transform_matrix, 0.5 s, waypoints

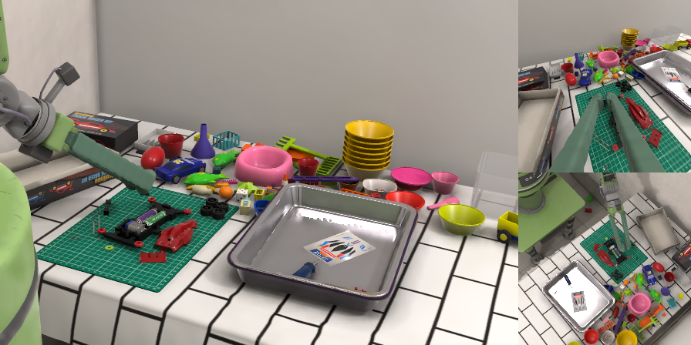R 738 135 73, 72 -30 -62, -31 -94 9, 7. Camera -226 -442 602, 85 32 -42, 37 -93 5
matrix: 0.614 -0.315 0.723 0.738 -0.131 -0.945 -0.300 0.135 0.778 0.090 -0.622 0.073; gripper: 0.007

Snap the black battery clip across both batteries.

matrix: 0.479 -0.618 0.623 0.736 -0.290 -0.782 -0.552 0.164 0.829 0.084 -0.554 0.085; gripper: 0.038
